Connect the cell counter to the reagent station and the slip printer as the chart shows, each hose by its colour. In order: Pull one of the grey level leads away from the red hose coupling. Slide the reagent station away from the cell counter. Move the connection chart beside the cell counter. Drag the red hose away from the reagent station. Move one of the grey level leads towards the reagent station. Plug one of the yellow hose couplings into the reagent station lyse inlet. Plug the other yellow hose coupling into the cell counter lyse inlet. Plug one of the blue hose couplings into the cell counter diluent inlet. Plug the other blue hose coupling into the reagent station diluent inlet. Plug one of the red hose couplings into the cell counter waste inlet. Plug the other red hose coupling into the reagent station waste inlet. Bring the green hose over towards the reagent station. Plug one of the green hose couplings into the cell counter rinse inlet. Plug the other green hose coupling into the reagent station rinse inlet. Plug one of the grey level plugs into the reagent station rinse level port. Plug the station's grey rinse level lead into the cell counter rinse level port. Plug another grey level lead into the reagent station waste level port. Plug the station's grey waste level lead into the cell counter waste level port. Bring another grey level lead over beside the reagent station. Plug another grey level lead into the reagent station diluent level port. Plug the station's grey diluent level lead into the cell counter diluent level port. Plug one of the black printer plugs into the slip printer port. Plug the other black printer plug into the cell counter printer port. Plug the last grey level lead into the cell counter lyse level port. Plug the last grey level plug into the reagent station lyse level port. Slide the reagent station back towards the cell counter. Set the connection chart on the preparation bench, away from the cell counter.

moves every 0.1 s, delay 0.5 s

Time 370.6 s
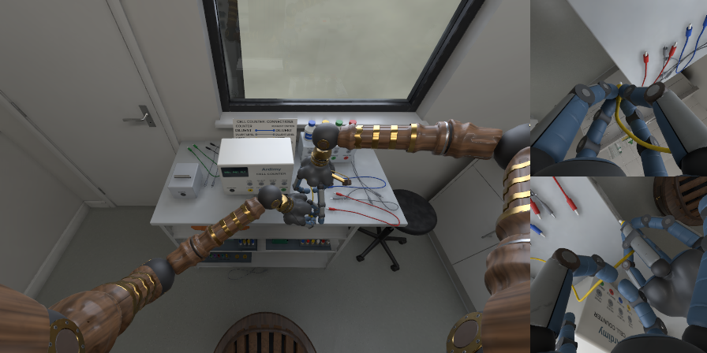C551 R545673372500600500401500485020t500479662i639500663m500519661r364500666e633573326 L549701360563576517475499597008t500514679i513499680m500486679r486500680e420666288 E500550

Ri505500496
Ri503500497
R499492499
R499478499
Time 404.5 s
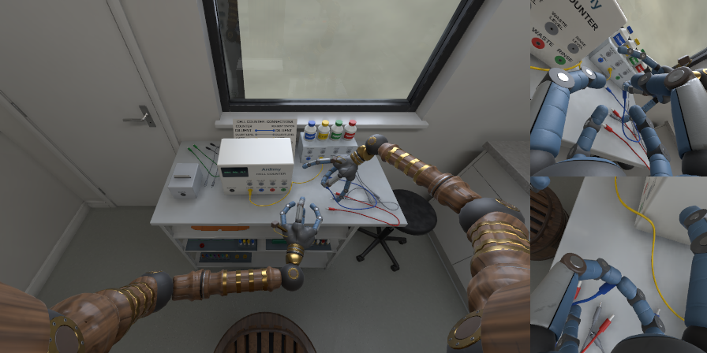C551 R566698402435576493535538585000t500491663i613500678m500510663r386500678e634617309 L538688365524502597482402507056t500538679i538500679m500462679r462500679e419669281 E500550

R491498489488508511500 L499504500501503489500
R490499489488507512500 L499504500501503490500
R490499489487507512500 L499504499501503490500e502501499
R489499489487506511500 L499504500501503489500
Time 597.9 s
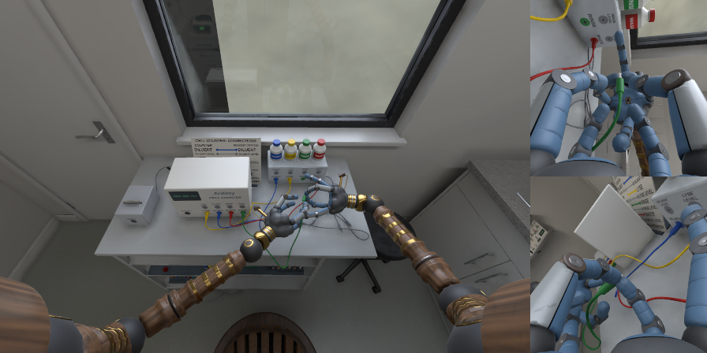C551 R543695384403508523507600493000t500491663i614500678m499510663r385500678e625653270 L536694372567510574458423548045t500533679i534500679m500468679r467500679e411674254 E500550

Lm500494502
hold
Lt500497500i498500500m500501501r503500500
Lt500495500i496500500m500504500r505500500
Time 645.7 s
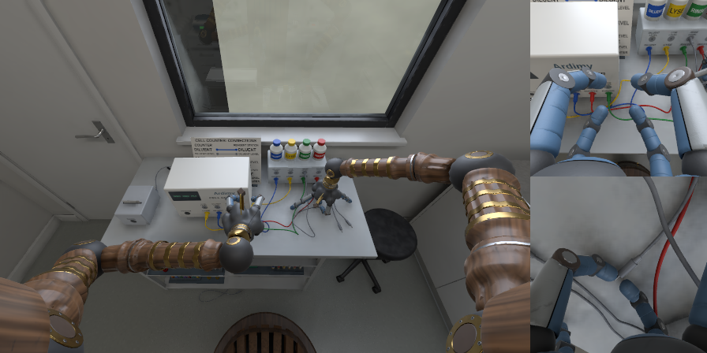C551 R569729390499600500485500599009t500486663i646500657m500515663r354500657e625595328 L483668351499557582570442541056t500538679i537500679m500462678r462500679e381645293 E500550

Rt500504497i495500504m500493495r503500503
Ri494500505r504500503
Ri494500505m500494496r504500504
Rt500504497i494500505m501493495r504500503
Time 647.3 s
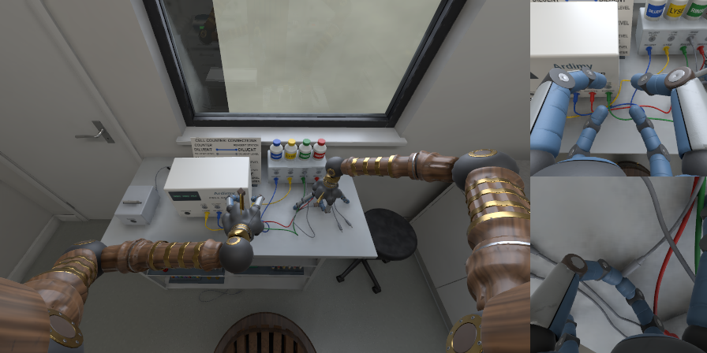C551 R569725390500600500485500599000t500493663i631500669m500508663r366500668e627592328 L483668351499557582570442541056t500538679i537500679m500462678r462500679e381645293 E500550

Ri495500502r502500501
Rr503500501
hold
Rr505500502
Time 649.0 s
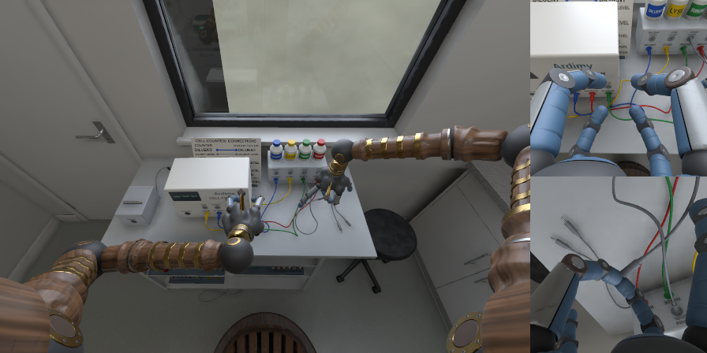C551 R566693381500600501461499592000t500493663i627500671m500508663r373500671e636568325 L483669351499557582570442541056t500538679i537500679m500462678r462500679e381645293 E500550

Ri500500501m500489491r501500500
Rt500508493i499500501m500488490r501500501
hold
Rt500509493i497500501m500486489r502500501 B495503500
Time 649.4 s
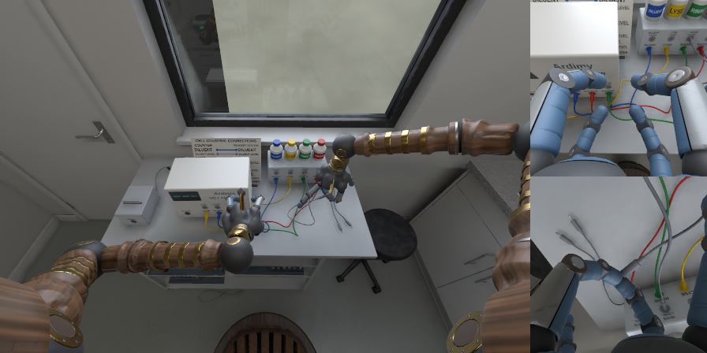C551 R566690380500600500457500590000t500493663i633500667m500507663r367500667e636566324 L483669351499557582570442541056t500538679i537500679m500462678r462500679e381645293 E500550

B484511500
Rt500510492i498500501m500485488r503500502 B471520500
Rt500510491i498500501m500484486 B463526500
Rt500511491i497500502m500483486r503500502 B460528500
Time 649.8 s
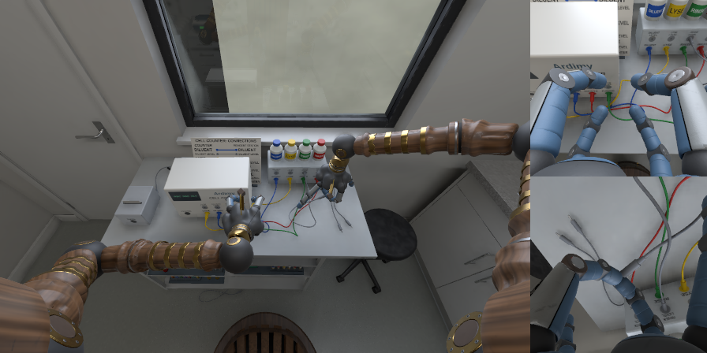C551 R566690380500600500457500590000t500493663i632500668m500507663r367500668e636566324 L483669351499557582570442541056t500538679i537500679m500462678r462500679e381645293 E500550

Rt500508493i496500503m500487489r505500503 B465525500
R501502502t500506495i496500503m500491493r506500503 B476517500
Rt500503497i498500502m500495496r502500501 B491507500
Ri502500499m500494495r497500498
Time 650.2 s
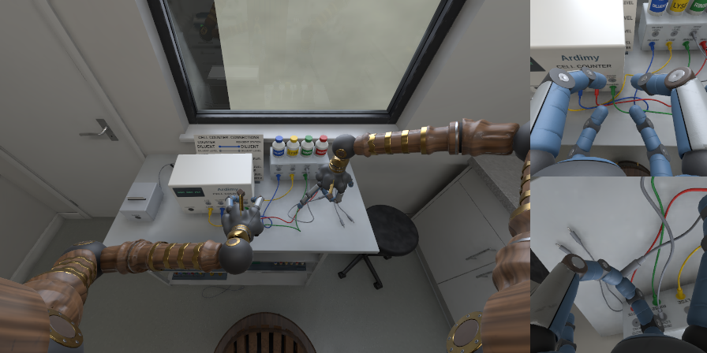C551 R565690379500600500457500590000t500493663i630500669m500508663r370500669e635565322 L482669350499557582570442541056t500538679i537500679m500462678r462500679e379645291 E500550

Rt500504497i504500498m500493495r495500497
hold
Rt500505496i501500499m500492494r499500500
Rt500506495i499500501m500491493r501500501
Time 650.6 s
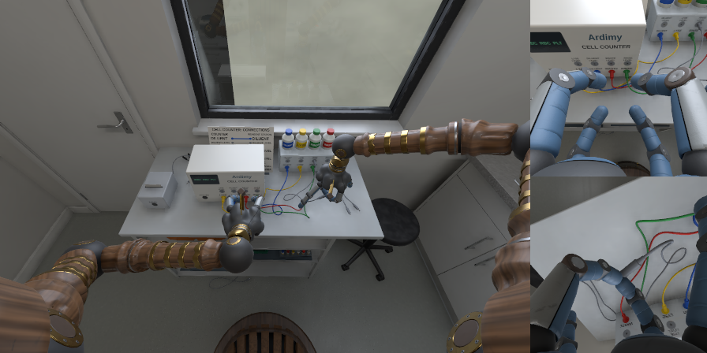C550 R567689382501600501457500590000t500493663i626500672m500508663r376500672e638567328 L484668353500557582570442541056t500538679i537500679m500462678r462500679e383645296 E500550

Ri498500501m500490492r503500502
Rt500507494i496500502r504500502
Ri497500501m500489491r505500503
Rt500508493i496500502m500488490r505500503
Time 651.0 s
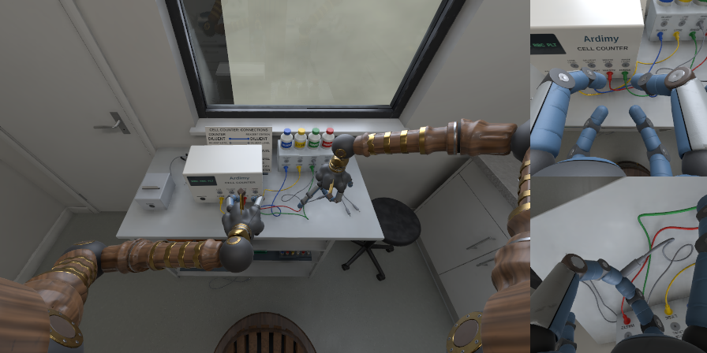C551 R565691379500600500457500590000t500493663i629500670m500508663r371500670e635566323 L483669351499557582571442541056t500538679i537500679m500462678r462500679e380645292 E500550

Ri495500503m500487489r505500503
Rt500509493i494500503m500486489r505500502
Rt500509492i494500503r505500502
hold
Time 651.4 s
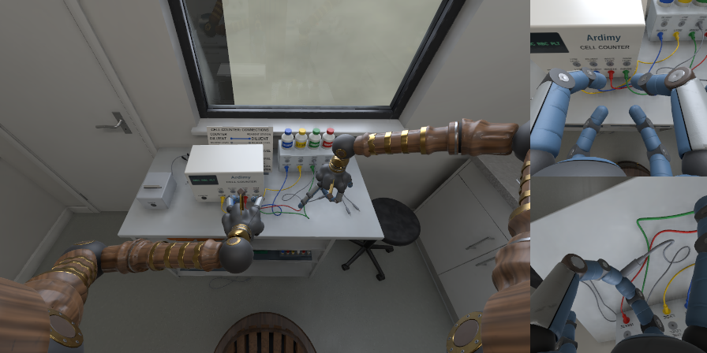C551 R566690380500600500457500590000t500493663i625500672m500508663r375500672e636566325 L483669352499557582570442541056t500538679i537500679m500462678r462500679e381645293 E500550

Ri496500502r503500501
hold
hold
hold
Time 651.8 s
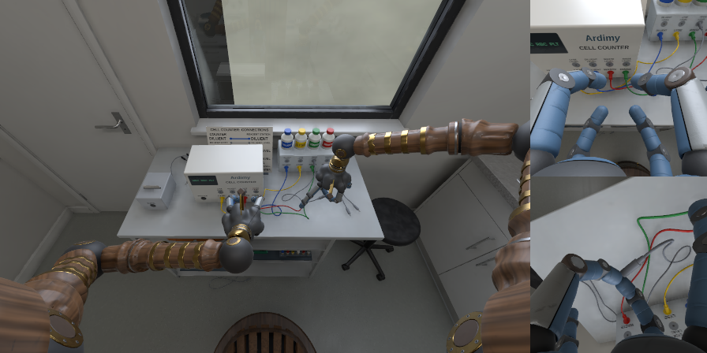C551 R566690380500600500457500590000t500493663i620500675m500508663r381500675e636566324 L483669351499557582570442541056t500538679i537500679m500462678r462500679e381645293 E500550

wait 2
R499490499502498504500 L508502503499500494500
R499481500504497509500 L517505508498500488500
R500479500505496513500t500510491m500485487r501500501 L521506510498500484500
R500481500506495516500t500512490m500482485 L522506510498500482500e500510484
R500483501507494517500t500514488m500480482 L521506509497500481500e499510482
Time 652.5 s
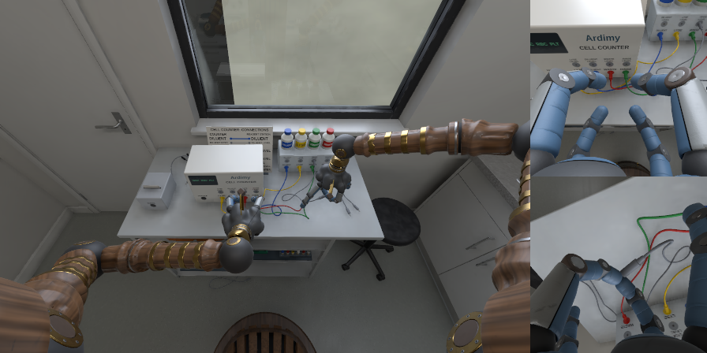C551 R566690380500600500457500590000t500493663i616500677m500508663r384500676e636566324 L483669351499557582570442541056t500538679i537500679m500462678r462500679e381645293 E500550

R499484501508494517500t500515486m500477478 L518506509497500481500e498508484
R497486501508495516500t500516485m500476477r499500500 L516506509496500482500e497506485
R495488502508495516500i501500499m500475476r498500499 L516505509496501481500e497505485
R492494503508495516500t500517484 L516505508496501481500e497505485
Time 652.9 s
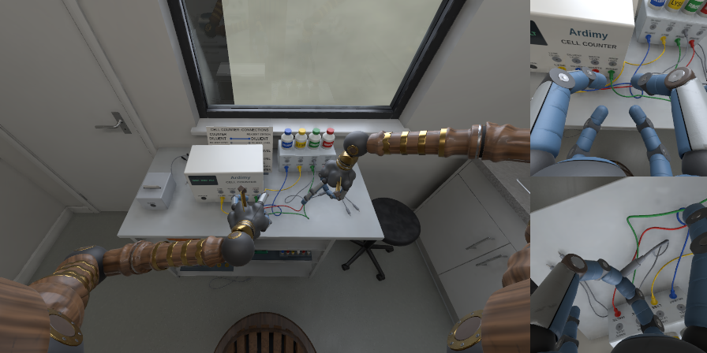C551 R565682381483598506453486587000t500493663i616500677m500508663r384500677e647566313 L492671356511559580556430544056t500538679i537500679m500462678r462500679e382649288 E500550

R490500504509496516500m500474475 L515505507496500481500e499506485
R490505503509496516500t500516485m500476477 L515505508495500482500e500506486
R491509502509496516500t500517483i500500501m500474474r501500500 L515505508495501482500e501506487
R491511502510496515500t500518482i499500501m500473472 L515506508495501482500
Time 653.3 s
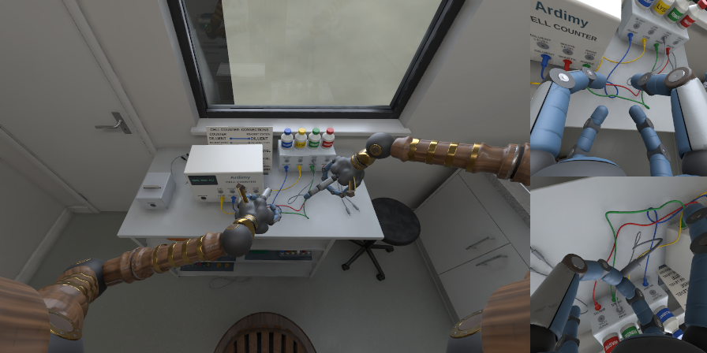C551 R563676382459590515452465580000t500493663i616500677m500508663r384500677e657575299 L500674360527558577535420548056t500538679i537500679m500462678r462500679e382653282 E500550

R491511502510496515500 L515506507494501481500
R492511502510497515500t500517485i498500501m500475476r501500501 L514505508494501481500
R492512501511497515500t500516485i498500501e479559473 L514506508494501482500
R492513501511498515500e473558476 L516507508494501483500
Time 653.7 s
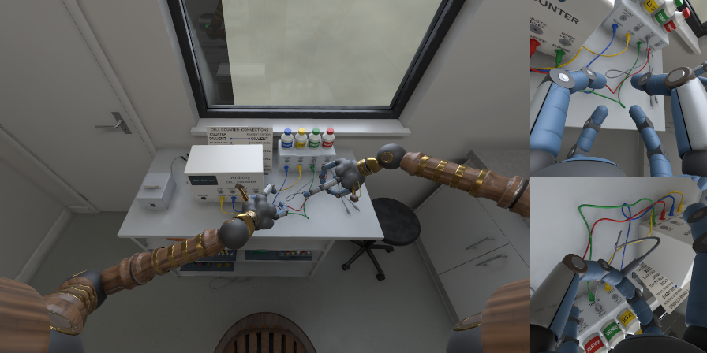C551 R559678384437575522458444571000t500493663i617500676m500508663r383500676e659595286 L508677364542554573513417554056t500538679i537500679m500462678r462500679e383656275 E500550

R491514501511498515500t500518482m500473472e468556480 L517507508493501482500
R491514502511498515500 L517508509493501482500
R490516503511498514500i500500499 L518509510493501483500
R487519504510498513500 L520512510493502483500e514506505
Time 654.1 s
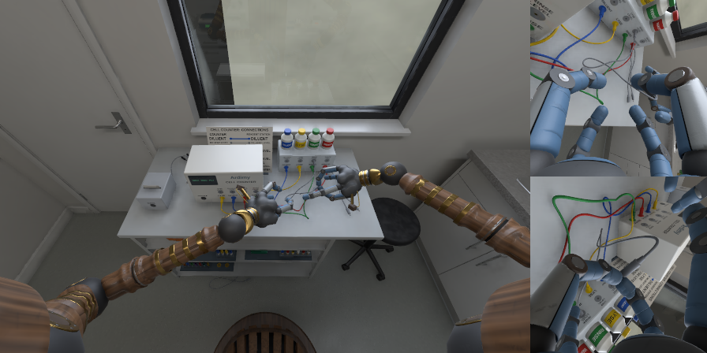C551 R555682386423558527467428561000t500493663i616500677m500508663r384500677e656615277 L514679368555548568494421561056t500538679i537500679m500462678r462500679e383657273 E500550

R485522504509499511500 L519515510493502484500
R485522504505500507500 L513518506495501488500
R486519503e483510508 L506520502498501493500
R491510501t500517484m500474475 L501513499
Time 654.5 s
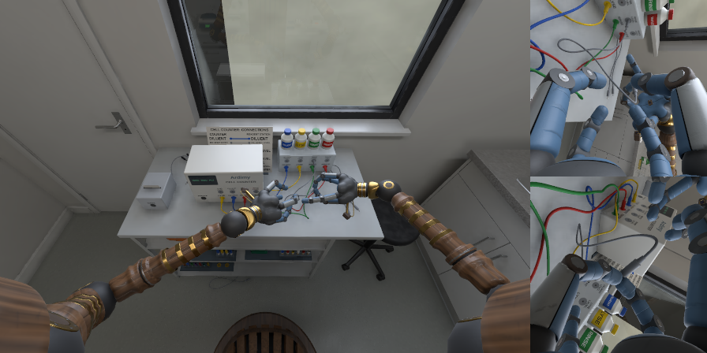C551 R551688387410531531486412545000t500493663i615500678m500508663r385500677e638644266 L524682372568538563473434570056t500538679i537500679m500462678r462500679e389661272 E500550

R497503499t500515486i500500501m500476478r501500500
Rt500512490i497500502m500481484r504500501
Rt500509492m500486488r503500501
Ri498500501r501500500
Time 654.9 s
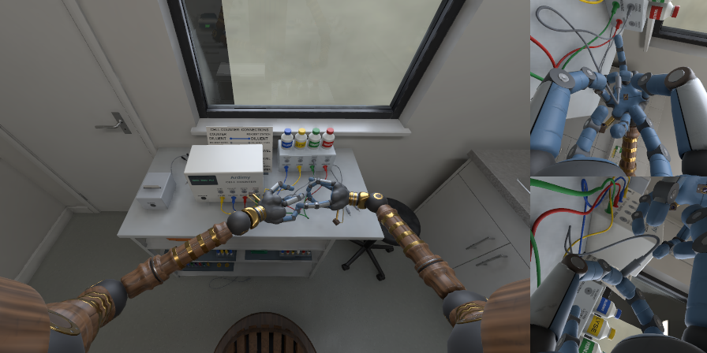C551 R545697389407517532496408538000t500493663i615500677m500508663r385500677e625655267 L531690375576530558464445575056t500538679i537500679m500462678r462500679e393663273 E500550

Ri501500499r498500499
hold
hold
L499499499
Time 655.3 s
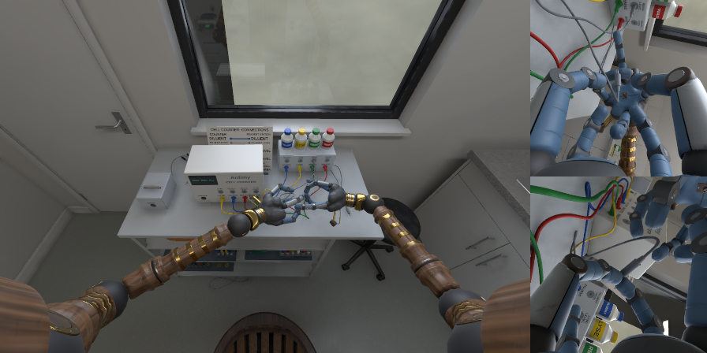C551 R544698389407518533496408538000t500493663i613500678m500508663r388500678e625655268 L531691375576529558464445575056t500538679i537500679m500462678r462500679e393663273 E500550

hold
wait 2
R493498498501499500500 L494498497500499501500
R487497497501497502500 L489496495500497503500
R480496496500495504500 L485495493500495505500
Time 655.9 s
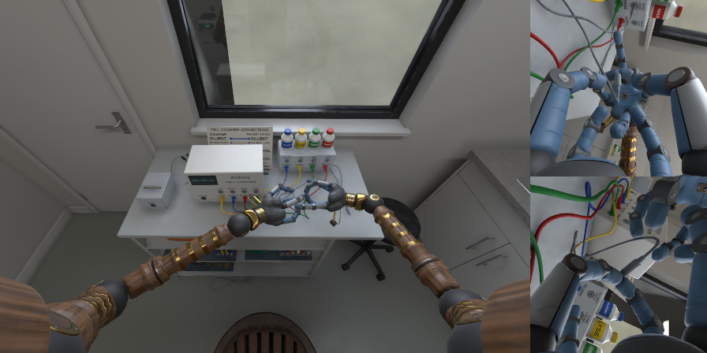C551 R544698389407518533495408538000t500493663i614500677m500508663r386500677e625655267 L531691375576529558464445575056t500538679i537500679m500462678r462500679e393663273 E500550

R475496496501494505500e490502517 L482494492500494506500
R473496496501492506500e488501520 L481494492501494507500
R474496496501492506500e484502522 L482493492501493508500
R475497496501492507500e482502522 L483493492501492508500
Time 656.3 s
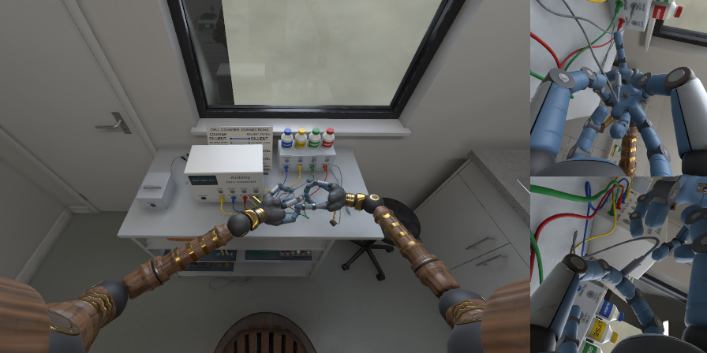C551 R543698389407517531495407537000t500493663i614500677m500508663r386500677e623655268 L529691375575530559463444575056t500538679i537500679m500462678r462500679e392663270 E500550

R476497496502492508500e481502523 L483494492501492508500
R474497496502492508500e480502523 L483494493502493508500
R473496496501493508500e479502522 L483494493502493507500
R475496496501494508500e480501520 L482494492501493507500
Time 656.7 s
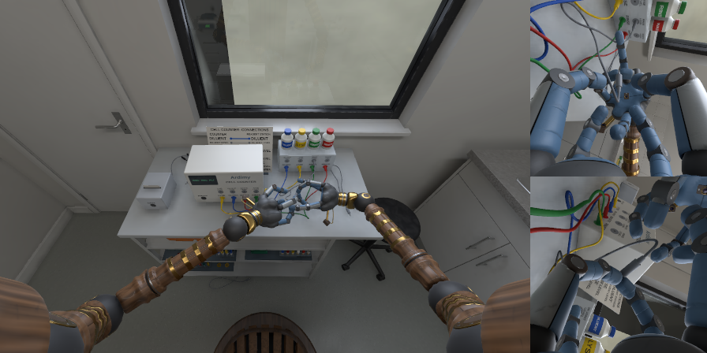C551 R534696388403510523499407536000t500493663i614500677m500508663r386500677e620656274 L523689373567536565463441571056t500538679i537500679m500462678r462500679e393665263 E500550

R477497496502495507500 L482494492501493506500e497499493
R482497496501497505500 L486496493502495504500e493497500
R487498497500498503500 L490497495501497503500e492496503
R493498498 L495498497e496498503
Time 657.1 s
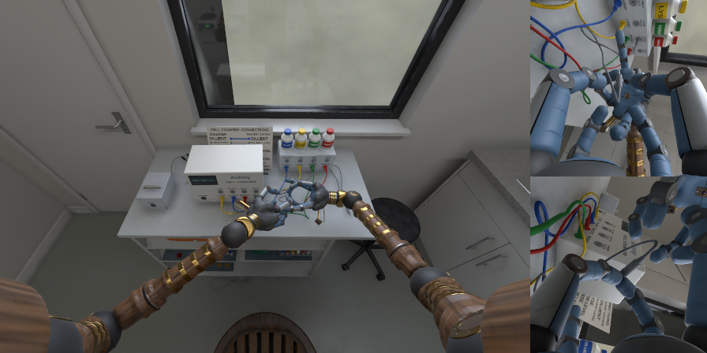C551 R521695386400497509506406535000t500493663i614500677m500508663r386500677e610657285 L514686369553542573462434565056t500538679i537500679m500462678r462500679e395668253 E500550

L498499498500499501500e500499502
hold
hold
hold
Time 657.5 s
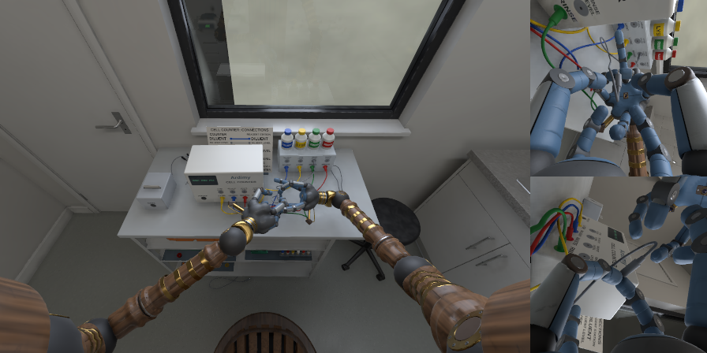C551 R513693384401488503512407534000t500493663i614500677m500508663r386500677e604658290 L507685367544544578462430561056t500538679i537500679m500462678r462500679e392667251 E500550

hold
hold
hold
L494493489
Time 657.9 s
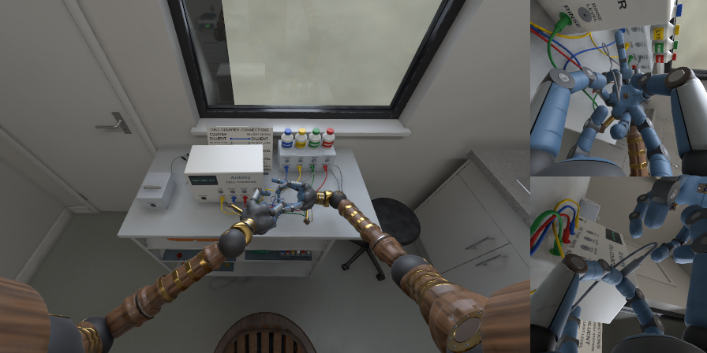C551 R512693384401487502513407534000t500493663i614500677m500508663r386500677e604658290 L506684366542545579462430560056t500538679i537500679m500462678r462500679e392667251 E500550

R501499498500500499500 L488488480e477489500
R507496498497500493500 L484486481502501505500e472484511
R515493498494500486500 L485487487504502511500e478485516
R520491498492500483500t500510491i501500500m500484487r498500500 L488489492504503515500e488489517
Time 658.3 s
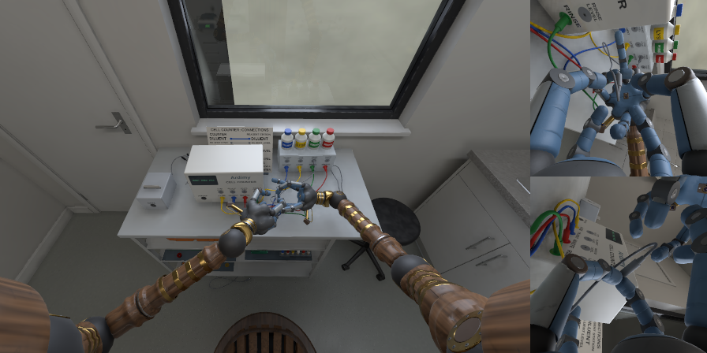C551 R512693384401487502513407534000t500493663i614500677m500508663r386500677e604658290 L506684366542545579462430560056t500538679i537500679m500462678r462500679e392667252 E500550

R521492497492500483500t500512489m500482484 L491492495504503518500e495493517
R520492497492500483500t500514488i501500500m500479482 L492494496504503519500e498495519
R519492497492501482500t500515486m500477478 L492493497504504518500e499495519
R519492497493502482500t500517484m500475475 L491493497504504518500e499495519
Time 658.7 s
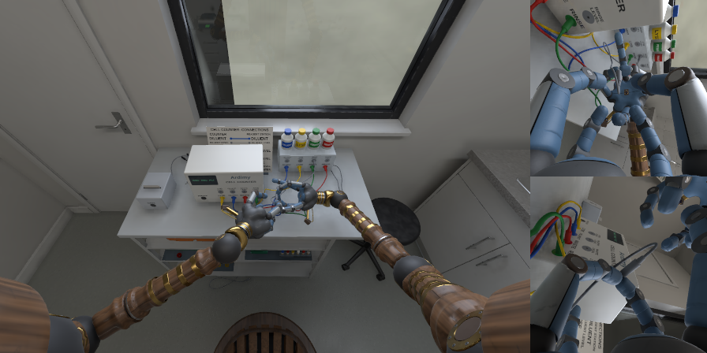C551 R514692384400495503506407537000t500493663i614500677m500508663r386500677e611656288 L501680360541545579467427559056t500538679i537500679m500462678r462500679e382661254 E500550

R519492497493502483500t500519482m500472472 L490493497504504518500e500495519
R518492498492502483500 L490493497503504518500e501495520
R518492498493503483500 L491494497503504519500e502495521
R518493498493503483500 L491494498503504519500e503494521
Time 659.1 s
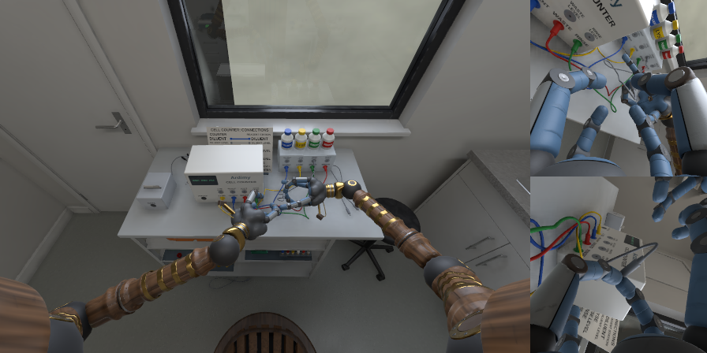C551 R522691383402521502483414548000t500493663i615500677m500508663r384500677e627645287 L496677358532550580490417556056t500538679i537500679m500462678r462500679e379658262 E500550

R518494498493503483500 L491494498502504518500e503494521
R518494498494504483500 L490493497502504518500e503494521
R517495498494505483500 L490493497502504518500e504493521
R515495498492507484500 L490494497501504518500e504492522
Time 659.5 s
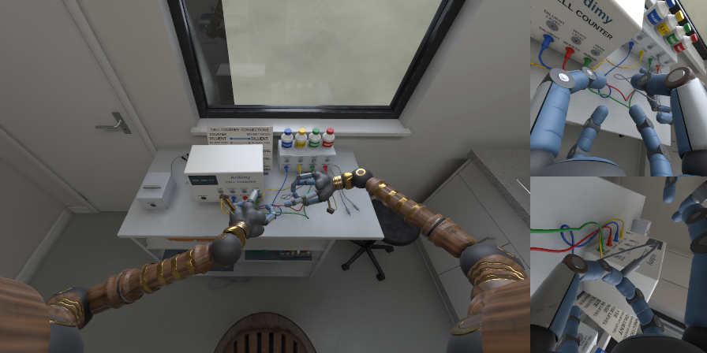C551 R531688383411546502464427558000t500493663i616500677m500508663r384500677e641627291 L492674357523554581517416551056t500538679i537500679m500462678r462500679e378655270 E500550

R513497498491509486500 L491494498501504518500e505492522
R511498498491510488500 L490494498501504518500e505492522
R511498498491511488500 L491494498500504517500e505492521
R511498498491512487500 L494496498500502511500e504495513
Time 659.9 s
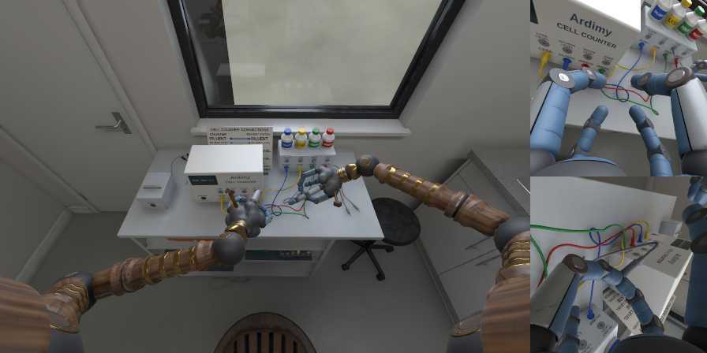C551 R540687382426567502451444568000t500493663i616500677m500508663r384500677e649606299 L488672356513556582544423546056t500538679i537500679m500462678r462500679e379652279 E500550

R511498499492512487500
R510498499493512488500
R511499498493512488500
R511500499494513487500
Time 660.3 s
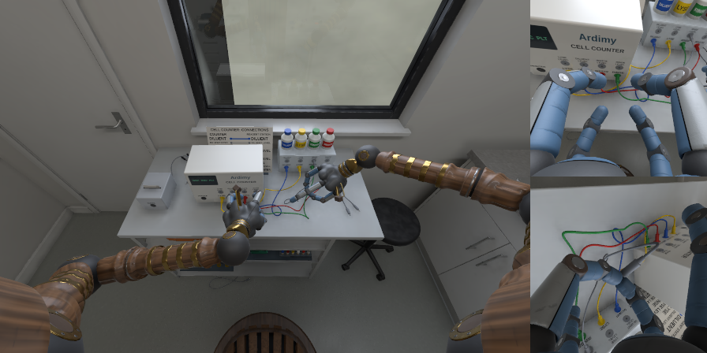C551 R547687381442581502453464581000t500493663i616500677m500508663r384500677e649588306 L484669356503557582566438541056t500538679i537500679m500462678r462500679e380648288 E500550

R511501499495513487500
R510501498495513488500
R510502498496514488500
R511503498497514487500
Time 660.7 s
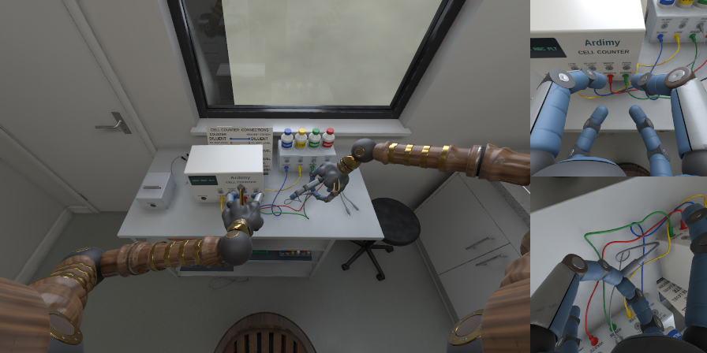C551 R552687381458591501464482592000t500493663i616500677m500508663r384500677e646574314 L483669356500557582571442541056t500538679i537500679m500462678r462500679e381648289 E500550

R510503497497514487500
R509504496498514487500e477484519
R509505496499514488500
R509506495499515492500
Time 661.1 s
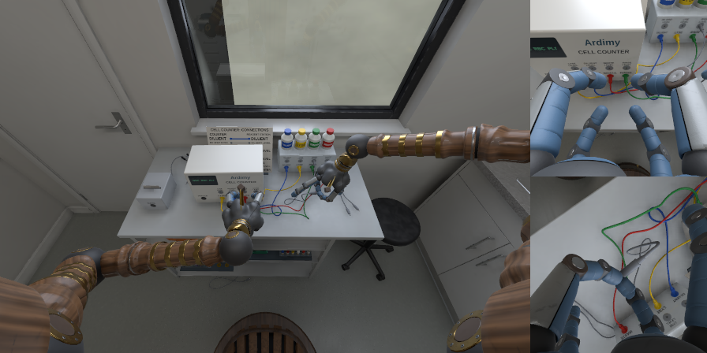C551 R558688381476597500482495598000t500493663i615500677m500508663r384500677e640563321 L483669356500557582570442541056t500538679i537500679m500462678r462500679e381648289 E500550

R510507494499517496500
R510508493499518499500
R509509493500519500500
R508509493500519500500e510518493
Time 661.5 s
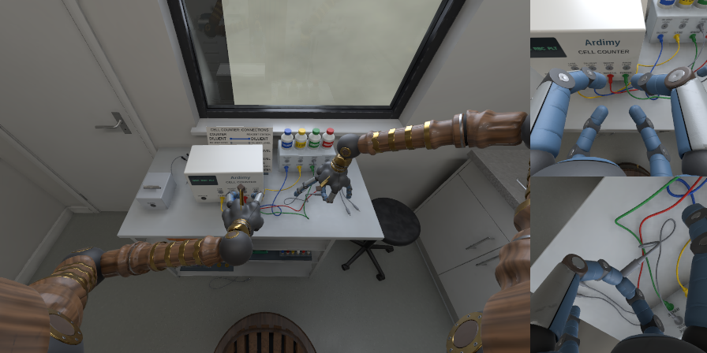C551 R563690380494600500503500600000t500493663i615500677m500508663r384500677e631556328 L483669355500557582570442541056t500538679i537500679m500462678r462500679e381648289 E500550

R506510493500518500500e512522491
R506510493501518500500
R504510492501519500500
R504510492500519500500
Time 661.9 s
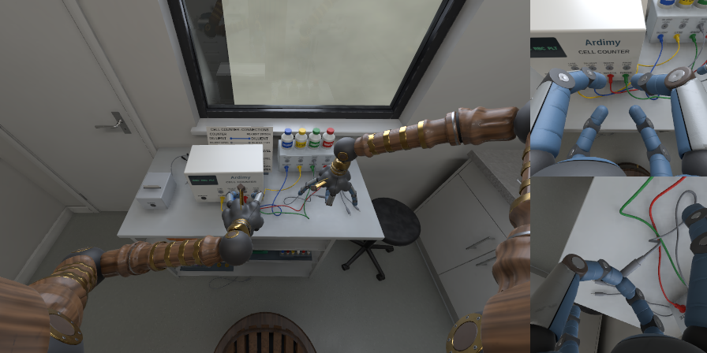C551 R568694378500600499529501596000t500493663i615500677m500508663r384500677e632558327 L483669355500557582570442541056t500538679i537500679m500462678r462500679e381648289 E500550

R504511492500518500500
R504511492500518499500e502510498
R504511492500519499500e502509498
R503511492500519500500e503510497
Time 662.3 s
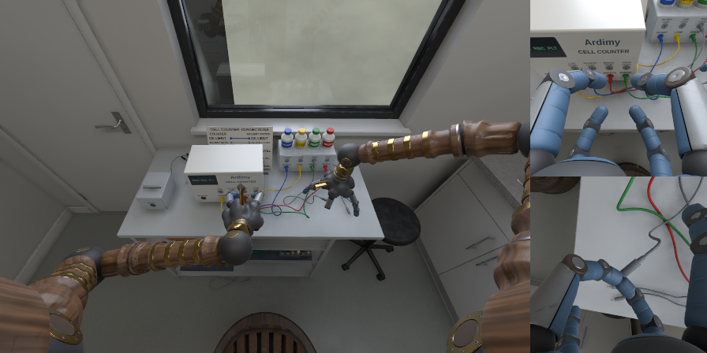C551 R571698376499600500555500583000t500493663i615500677m500508663r384500677e637565323 L483668355500557582570442541056t500538679i537500679m500462678r462500679e381648289 E500550

R502512492500519500500e502512497 Le499498500
R502514491500518500500e502514497
R502517489500518500500e504519494
R500521487500519500500e508533487
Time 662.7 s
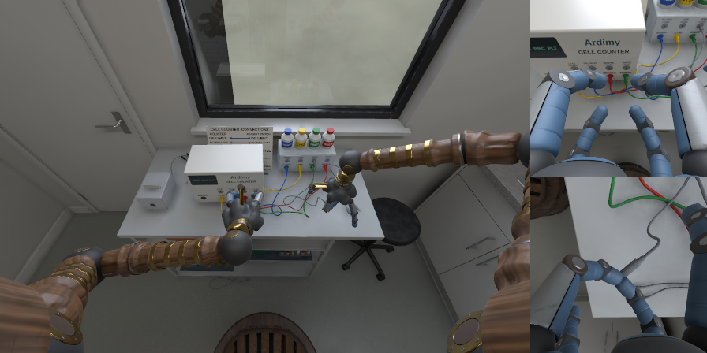C551 R573703373500600500577500564000t500493663i615500677m500508663r384500677e639569322 L483668356500557582570442541056t500538679i537500679m500462678r462500679e381648289 E500550

R499521487501519500500e508538484
R498523487501518500500e506538484
R498524489500517499500e504544481
R497524492500511499500e501548480
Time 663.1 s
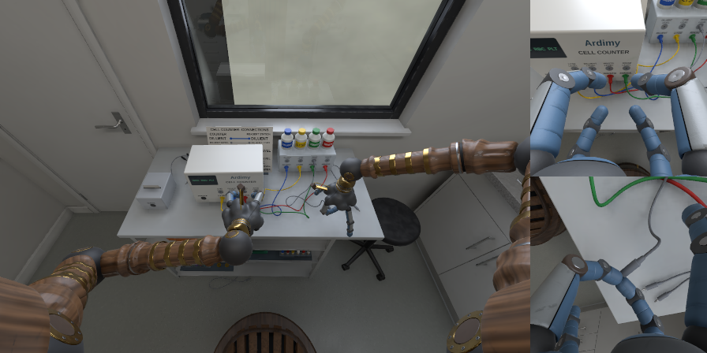C551 R575710369500600500592500540000t500493663i615500677m500508663r384500677e641575319 L483668356500557582570442541056t500538679i537500679m500462678r462500679e381648289 E500550

R498523495501505500500e499540483
R499514497t500517484i499500500m501474475r501500500e498522491
Rt500514487m500478480r502500500e498508498
Rt500516485m500476477r501500500
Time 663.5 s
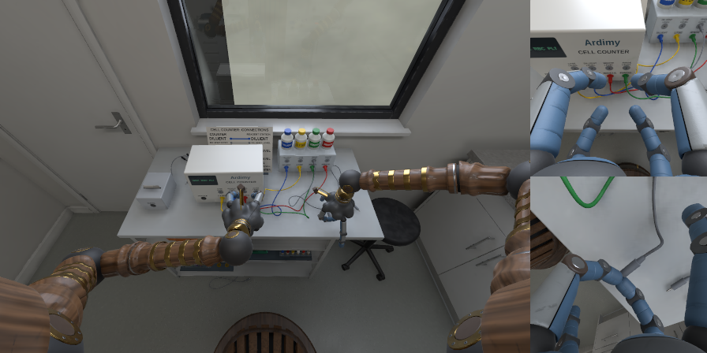C551 R575720364499600500599501512000t500493663i615500677m500508663r384500677e644593311 L483669356500557582570442541056t500538679i537500679m500462678r462500679e381648289 E500550

Rt500518483m500473474
Rt500514487i499500501m500478480
Rt500505496m500492494
Rt500499500i501500500m500501500
